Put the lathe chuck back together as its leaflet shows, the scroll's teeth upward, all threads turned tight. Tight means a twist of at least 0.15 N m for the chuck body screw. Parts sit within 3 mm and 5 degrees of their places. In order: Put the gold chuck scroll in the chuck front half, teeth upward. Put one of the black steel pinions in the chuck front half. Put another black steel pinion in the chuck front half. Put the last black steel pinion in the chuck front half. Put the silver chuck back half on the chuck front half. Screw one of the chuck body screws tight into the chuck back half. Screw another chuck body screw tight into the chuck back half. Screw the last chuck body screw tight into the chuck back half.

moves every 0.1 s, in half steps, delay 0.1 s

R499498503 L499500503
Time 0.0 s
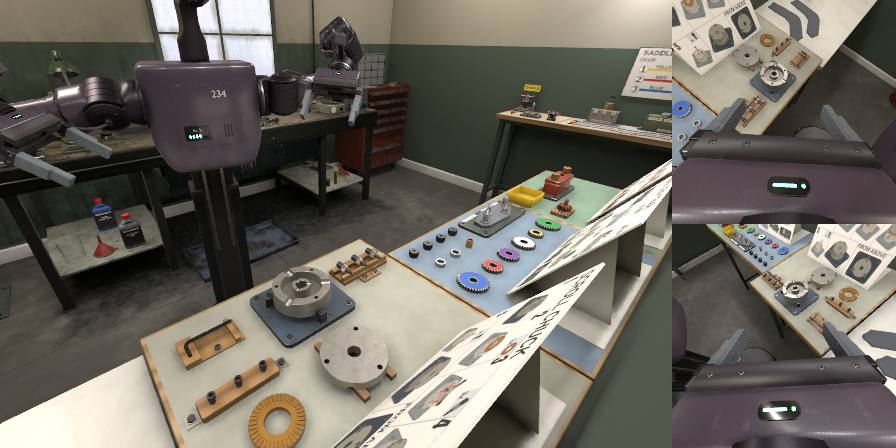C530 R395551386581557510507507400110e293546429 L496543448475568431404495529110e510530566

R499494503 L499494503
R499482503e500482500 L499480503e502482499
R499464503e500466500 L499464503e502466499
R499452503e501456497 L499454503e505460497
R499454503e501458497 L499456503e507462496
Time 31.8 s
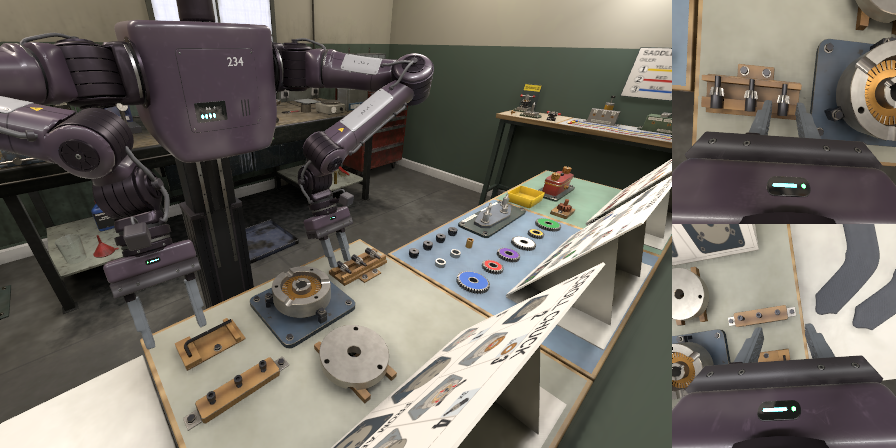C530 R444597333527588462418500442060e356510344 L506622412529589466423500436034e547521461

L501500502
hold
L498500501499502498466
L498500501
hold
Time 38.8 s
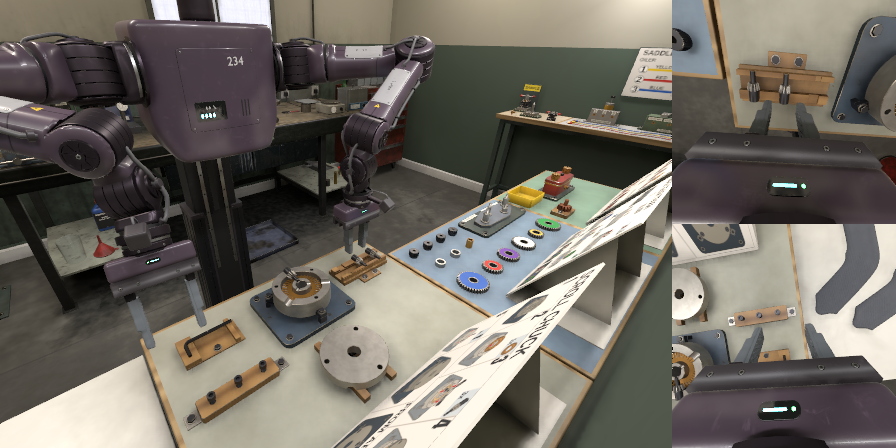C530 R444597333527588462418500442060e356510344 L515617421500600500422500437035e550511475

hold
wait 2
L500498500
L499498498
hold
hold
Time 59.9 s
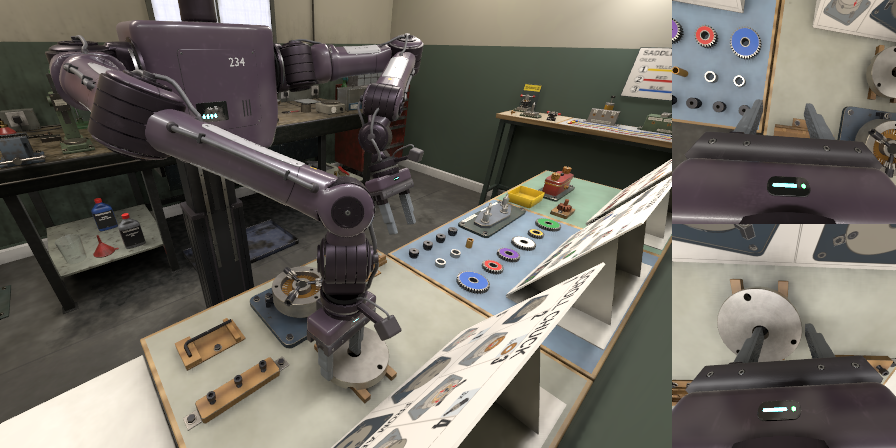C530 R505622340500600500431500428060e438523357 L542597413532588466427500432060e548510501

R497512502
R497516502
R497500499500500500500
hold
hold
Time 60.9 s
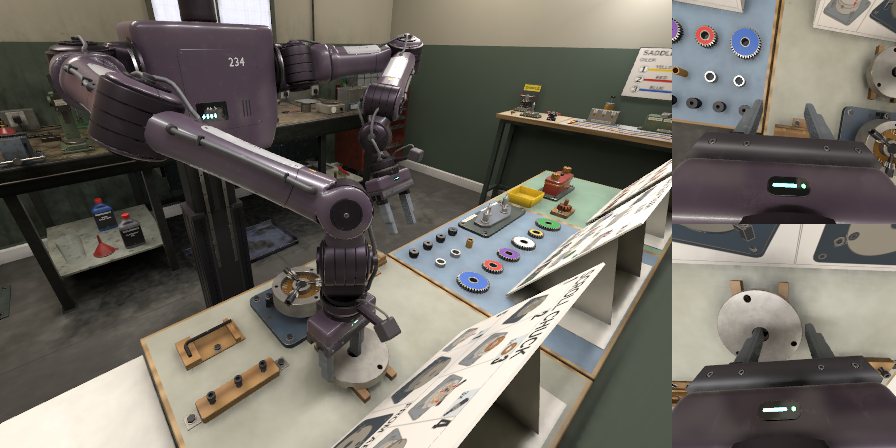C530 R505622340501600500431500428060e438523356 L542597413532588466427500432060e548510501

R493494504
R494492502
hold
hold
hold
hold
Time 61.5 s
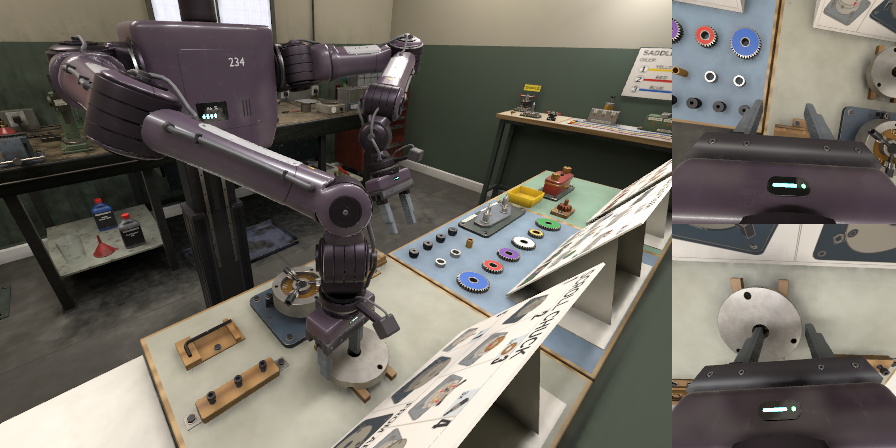C530 R505621341500600500431500428060e437522356 L542597413532588466427500432060e548510501

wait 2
R497502502
R497506502
R496508501
R496510501
R496510501
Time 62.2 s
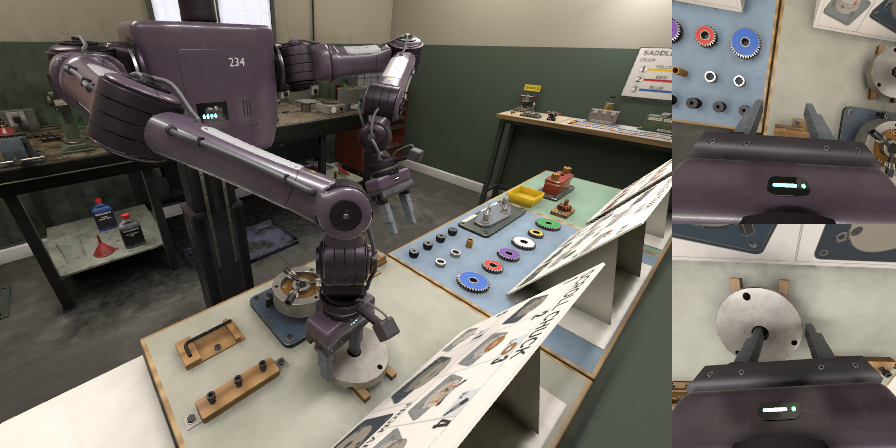C530 R505623341500600500431500428060e437523356 L542597413532588466427500432060e548510501

R496508501
R496506501
R497504502
hold
hold
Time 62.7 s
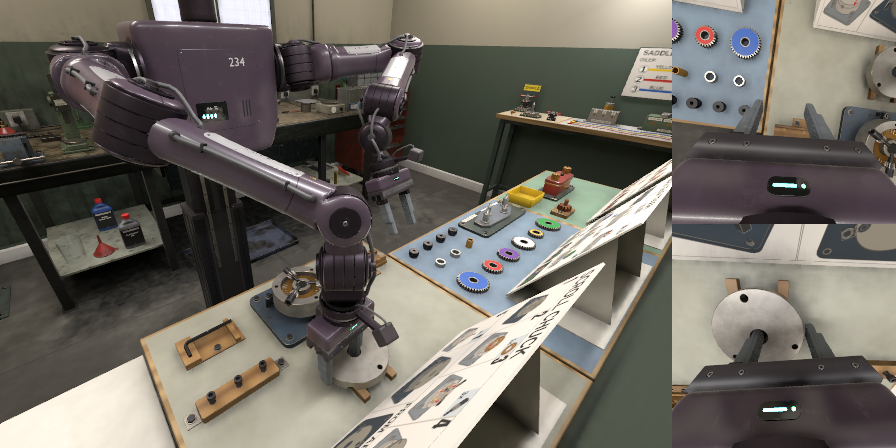C530 R505625341500600500431500428060e438525357 L542597413532588466427500432060e548510501

R496498501500500500460
R496498501500500500460
R496498501500500500460
hold
R496498501500500500460
R496498501500500500490
R496498501500500500490
R496498501500500500490
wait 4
R496490501
R496480501
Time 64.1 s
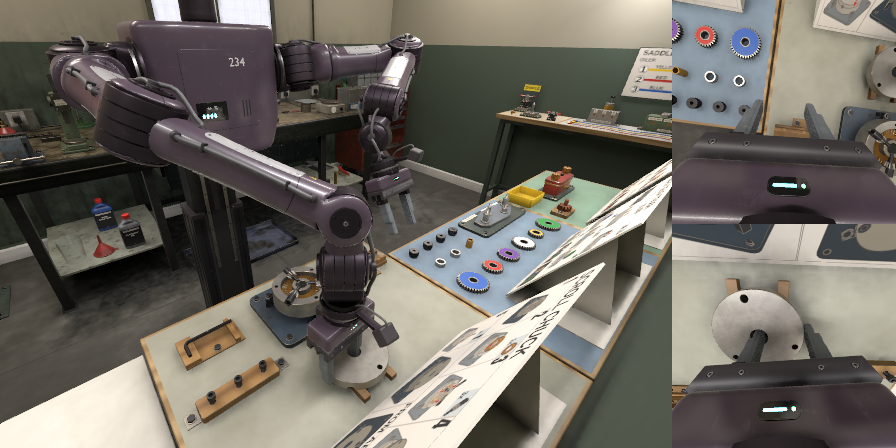C530 R505625341500600500431500428055e438525357 L542597413532588466427500432060e548510501

R497460502
R497442507
R491428511502504496500
R485426517502506496500
R477436527502506499500
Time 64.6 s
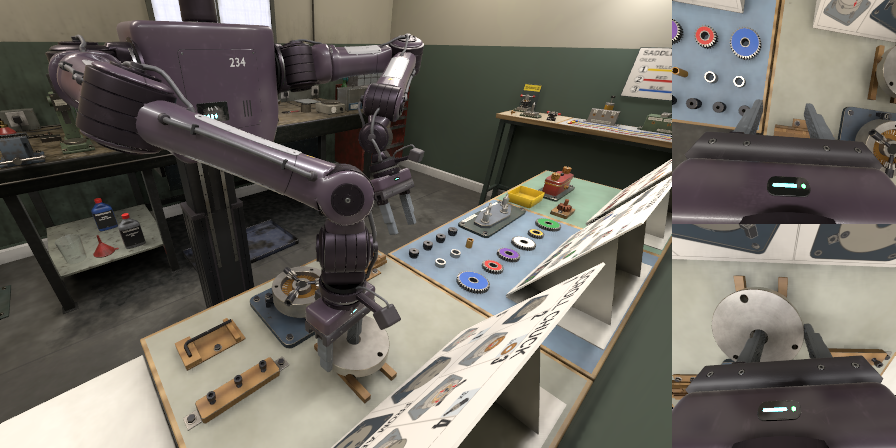C530 R504613342500600499429499429055e433516352 L542597413532588466427500432060e548510501

R471450539502508499500e477468484 Le499500496
R465464548502510499500e472468483
R459474554502510499500e474468486
R455486559502510499500e475474488
R455490559503510498500e474490486
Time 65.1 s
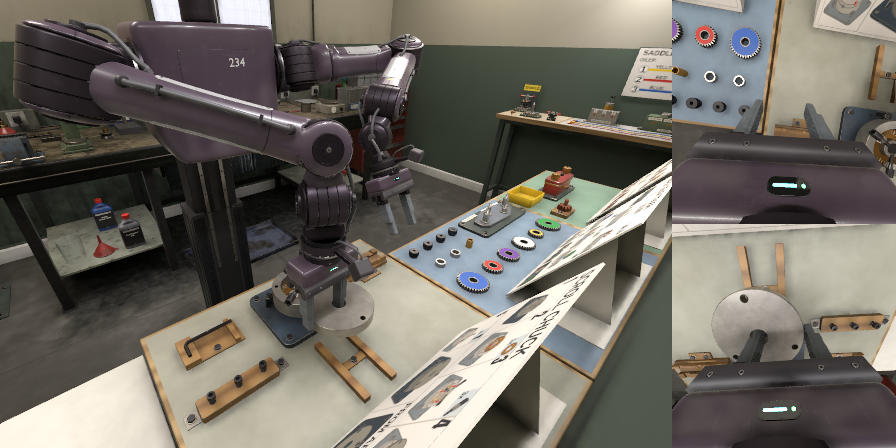C530 R495604354499600499424499435055e425507348 L542597413532588466427500432060e548510501

R455494559503510498500e474498486
R457494558502508499500e478500488
R455494559502508499500e482504491
R458494559502510499500e484506491
R462498554502508499500e489494495
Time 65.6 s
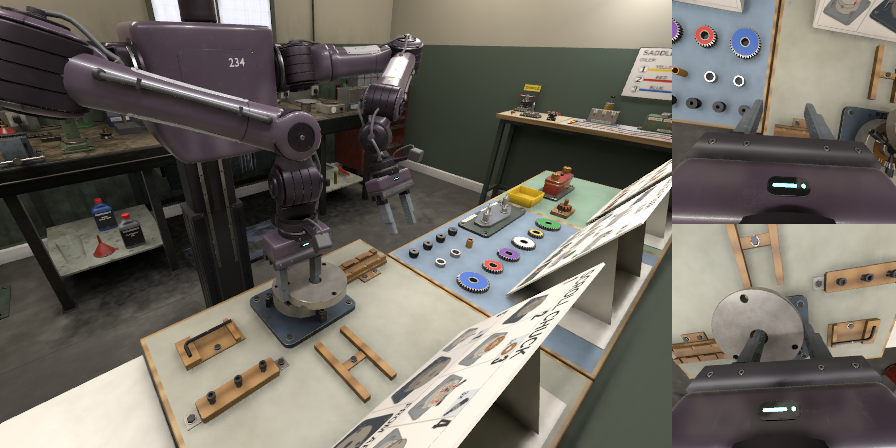C530 R483604370499600499418499443055e420508345 L542597412532588466427500432060e548510501

R465502545503506498500e496486501
R473502532502506499500e498488501
R484498520
hold
R497494502502500496500
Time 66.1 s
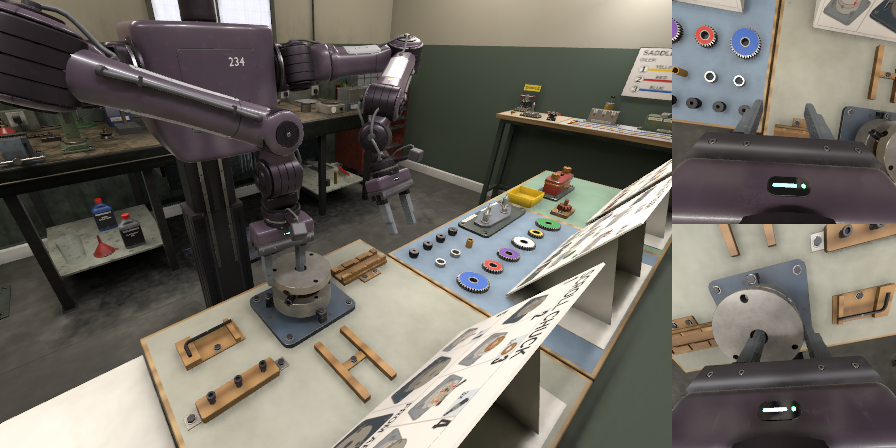C530 R477606379499600499415498447055e420506345 L542597413532588466427500432060e548510501

hold
R497492502502500496500
hold
hold
hold
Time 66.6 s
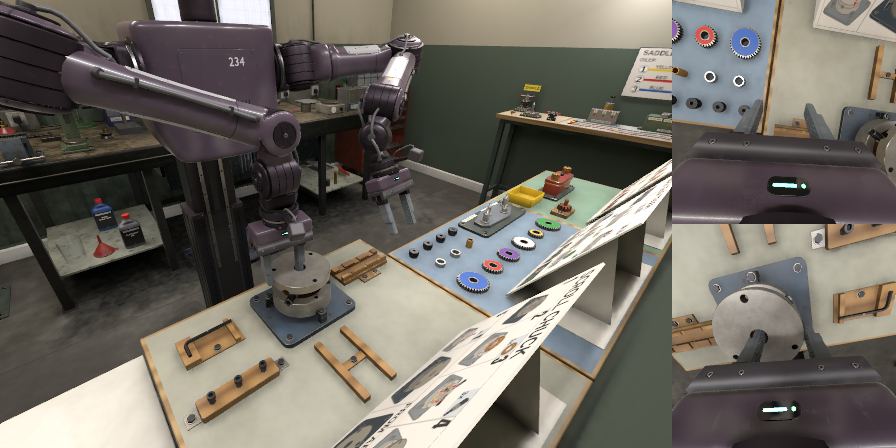C530 R477606379500600500415500447055e419506345 L542597413532588466427500432060e548510501

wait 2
R498496501
R498500501
R498502501
R498502501
R498502501
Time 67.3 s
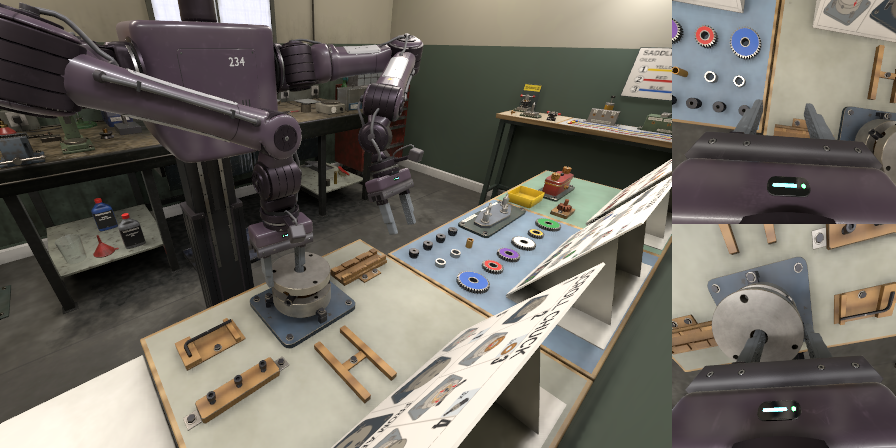C530 R477608379500600500415500447055e419507345 L542597413532588466427500432060e548510501

R498502501
R498502501
R498502501
R498502501
R496502501
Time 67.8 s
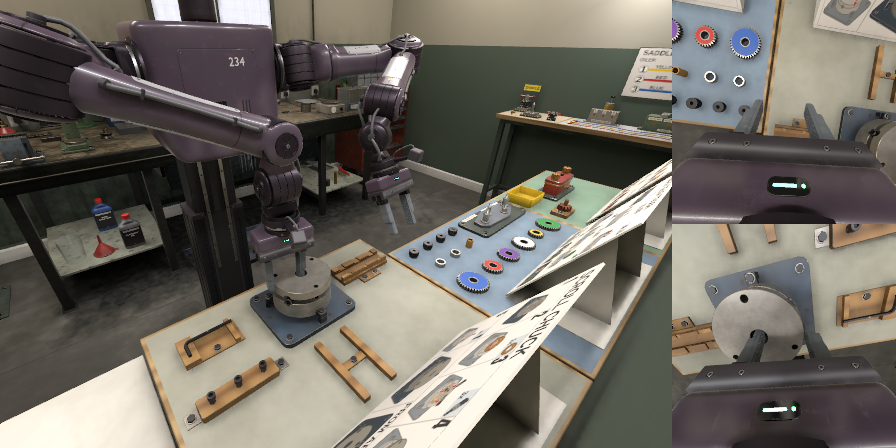C530 R477610379500600500415500447055e420509345 L542597413532588466427500432060e548510501

R496504501
R498504501
R498502501
R498500501
R497506502500500500510
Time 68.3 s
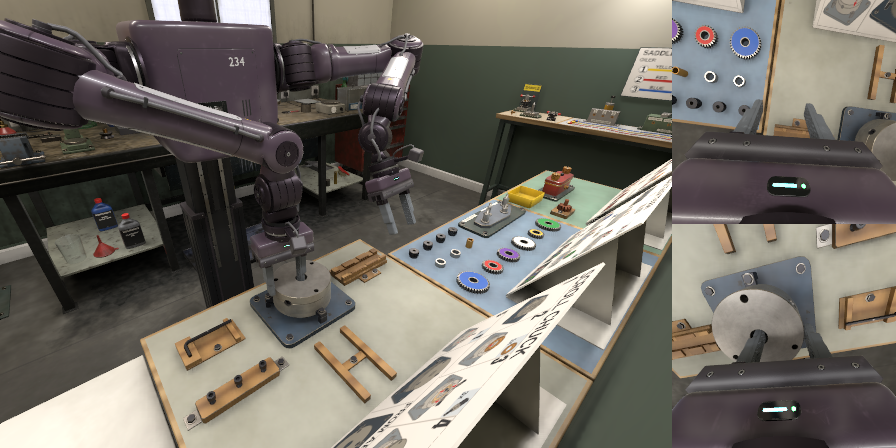C530 R477613379500600500415500447055e420510345 L542597413532588466427500432060e548510501

R497506502500500500504
hold
hold
hold
hold
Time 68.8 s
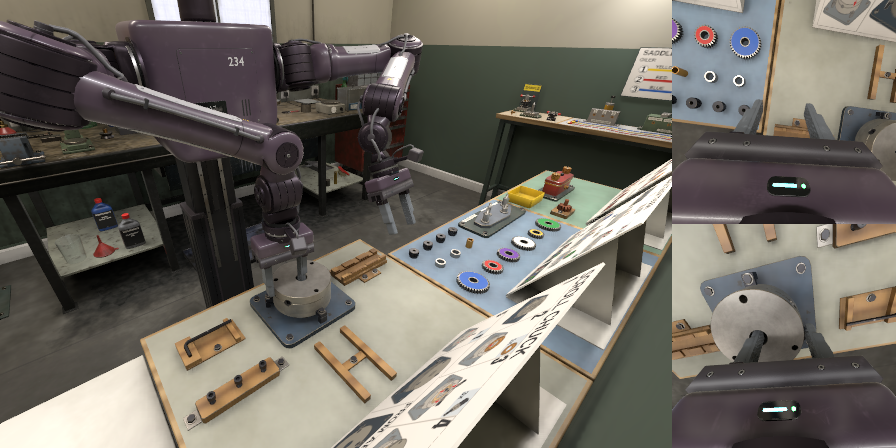C530 R477613379500600500415500447059e421511345 L542597413532588466427500432060e548510501

hold
R496492501
R497482499
R496468498
R494458492500500500469
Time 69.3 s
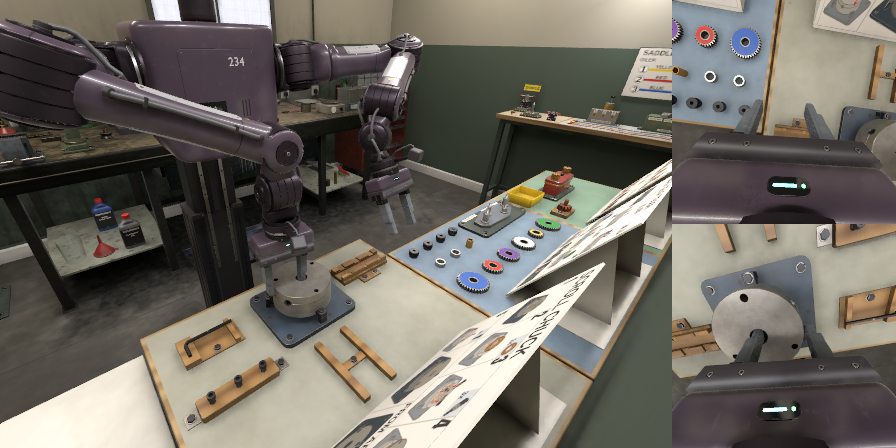C530 R477611379500600500415500447059e420509345 L542597413532588466427500432060e548510501

R493458476500498500500
R492466460
R487480437500496500500
R484492419500494500500e464484490
R484502407500492500500
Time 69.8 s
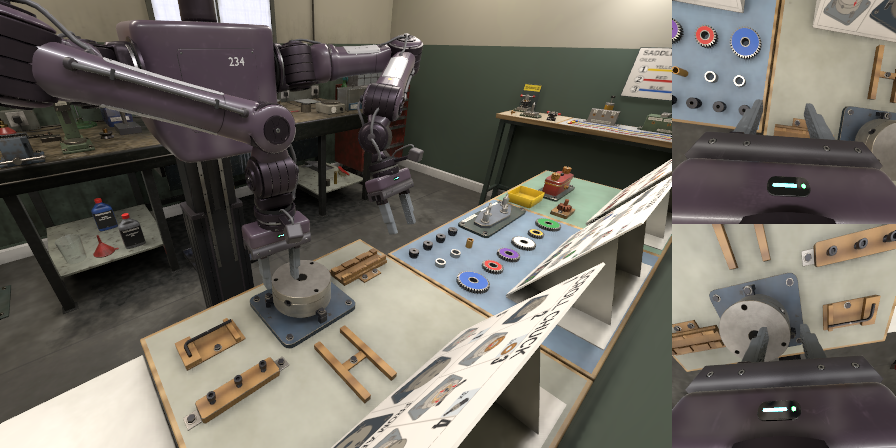C530 R475603368500600500417500445031e411503342 L542597413532588466427500432060e548510501

R483510406500492500500
R484528415500492500500
R485542428500492500500
R489548447499494498500
R494548466499496498500
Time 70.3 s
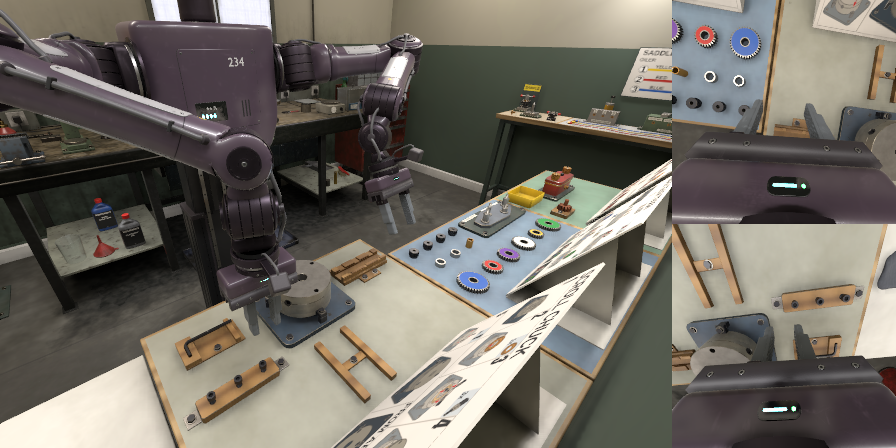C530 R472610344500600501421500439028e406507340 L542597413532588466427500432060e548510501

R495536482
R496520493500498500500
R497506499
hold
hold
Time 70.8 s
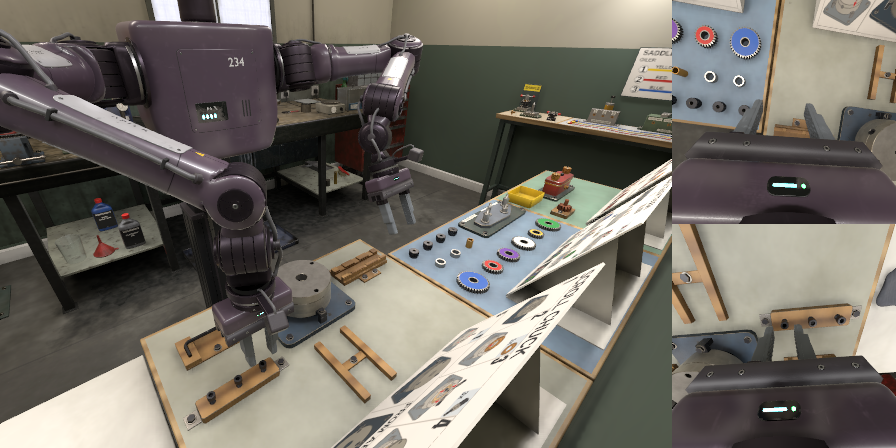C530 R471617341500600501422500437028e407510340 L542597413532588466427500432060e548510501

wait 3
R497506499
R496514498
R496518498
R497516499499500498500
R497514499
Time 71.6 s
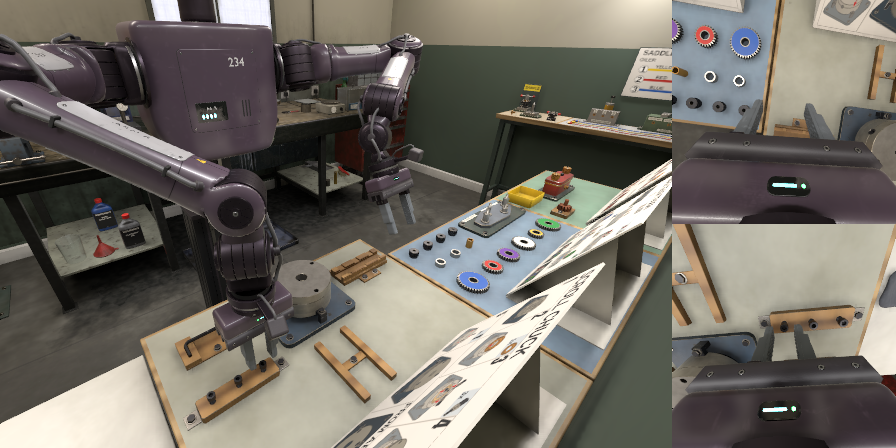C530 R471620340500600501422500437028e407511340 L542597413532588466427500432060e548510501

R497514499
hold
hold
R498498501500500500472
hold
hold
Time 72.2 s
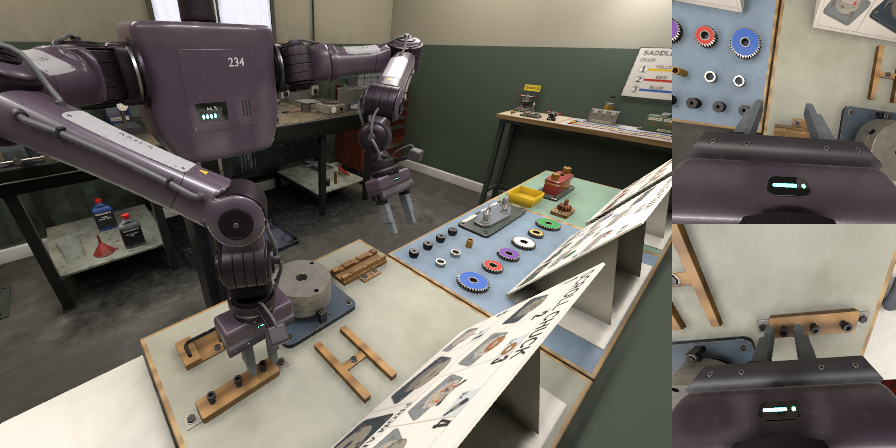C530 R471623340500600500422500437028e408513340 L542597413532588466427500432060e548510501

hold
hold
hold
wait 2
R496490501
R496480501
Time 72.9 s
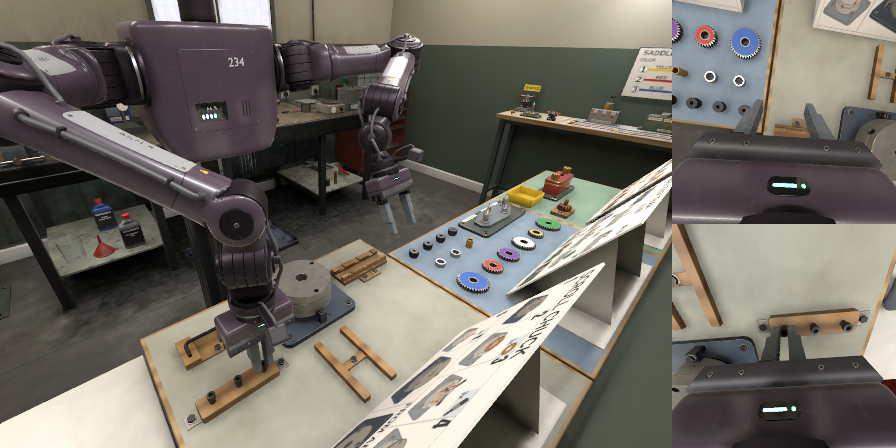C530 R471623340500600500422500437011e408513340 L542597413532588466427500432060e548510501

R499466503500498500500
R499454506500492500500e502470503
R502446513500480500500
R505446526500464500500
R508446538500444500500
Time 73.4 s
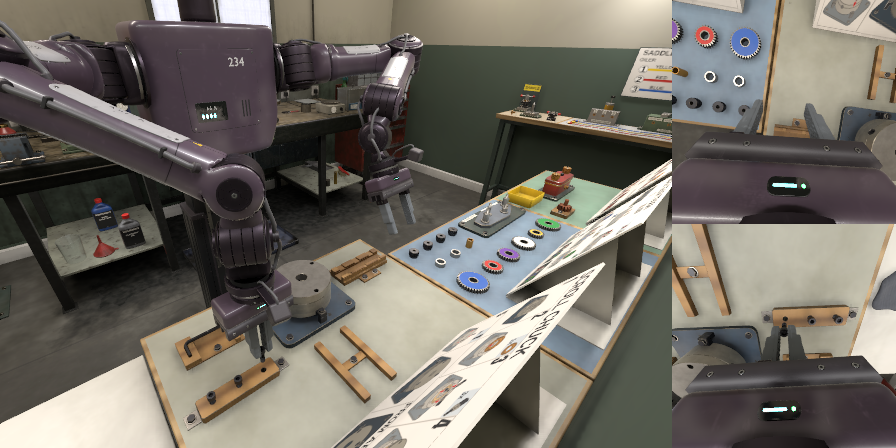C530 R472611342500600500430500429011e406504340 L542597413532588466427500432060e548510501

R513448549500428500500
R516452557500416500500
R518458563500410500500
R519466569500408500500e538460525
R520476573500408500500
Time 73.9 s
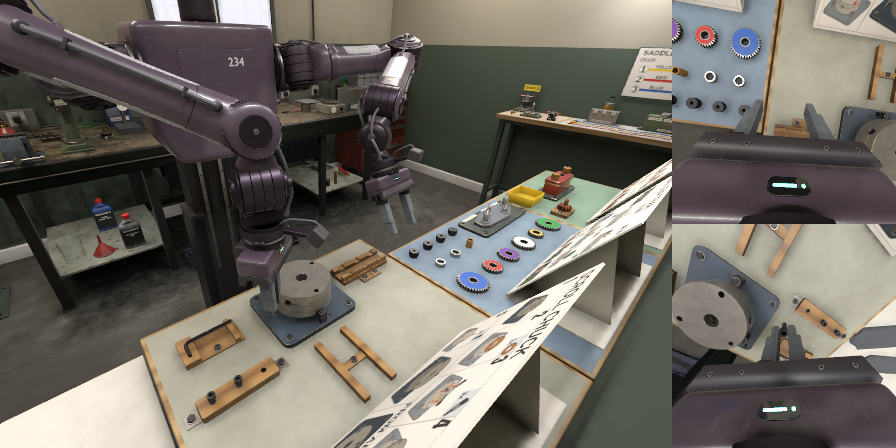C530 R476598357500600500498500400011e412493345 L542597413532588466427500432060e548510501

R520486573500408500500
R522494577500408500500
R522496577500408500500
R523500578500408500500
R522502577500410500500e551480543
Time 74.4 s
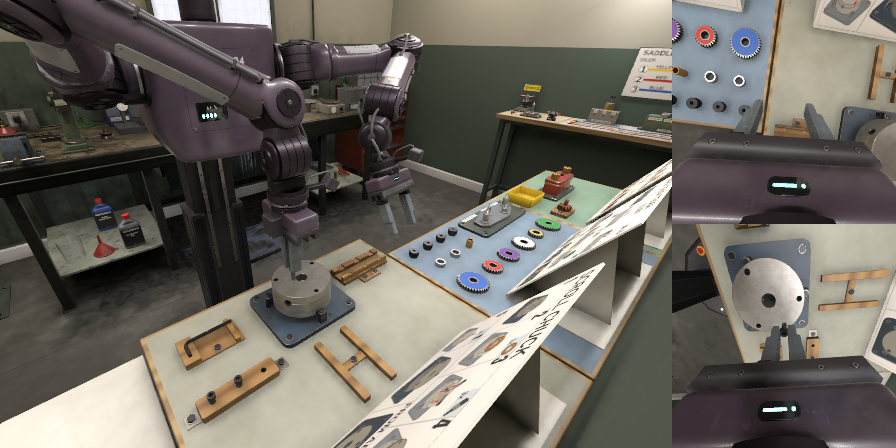C530 R483596378500600499576500436011e426487354 L542597413532588466427500432060e548510501

R519504572502416499500
R514508560502428499500
R512508547500442500500
R507506529500462500500
R502504518502480499500
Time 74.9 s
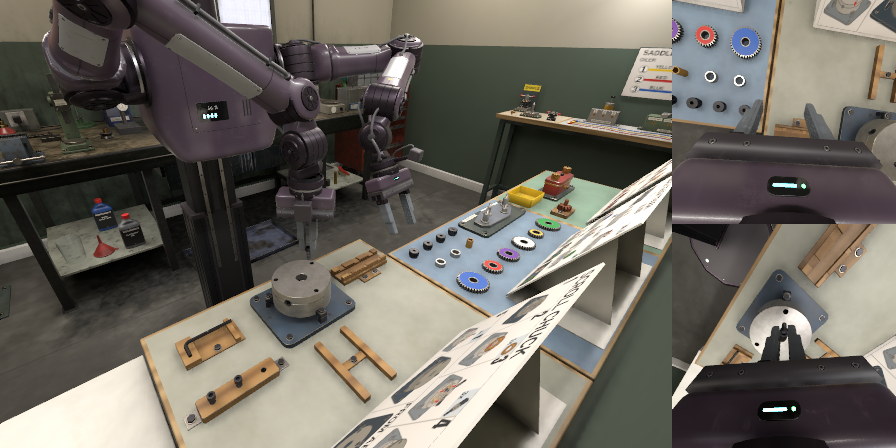C530 R488598395500600500600500499011e436484364 L542597413532588466427500432060e548510501

R498502508502492499500
R497500502500498500500
hold
hold
hold
hold
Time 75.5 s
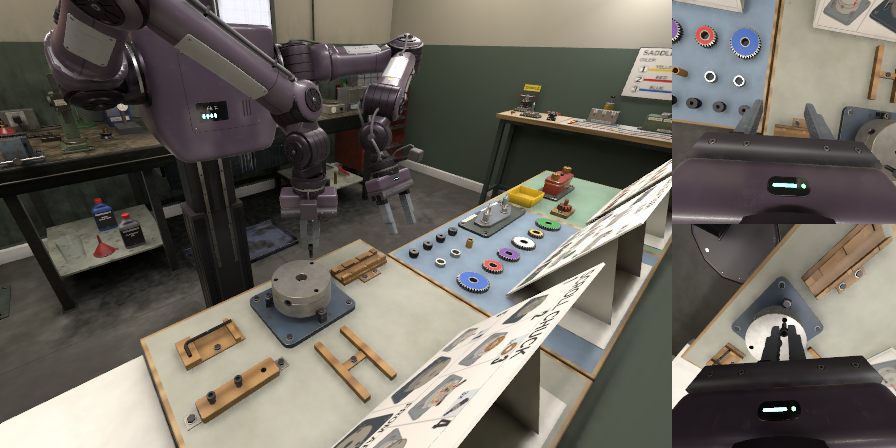C530 R489598396500600500600500505011e436484364 L542597413532588466427500432060e548510501

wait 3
R497500499
R497504499
R498508501
R498508501
R497508499
R496508501
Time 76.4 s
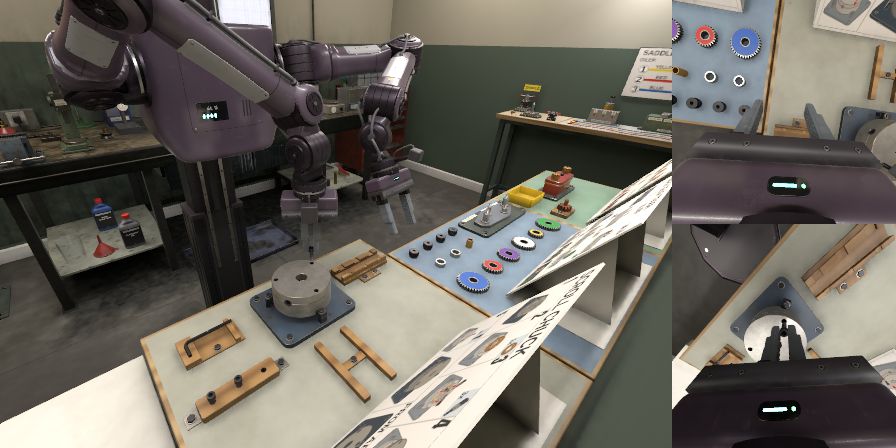C530 R489601396500600500600500505011e437486364 L542597413532588466427500432060e548510501

R497510502
R497510502
R497508499
R497508499
R497508502
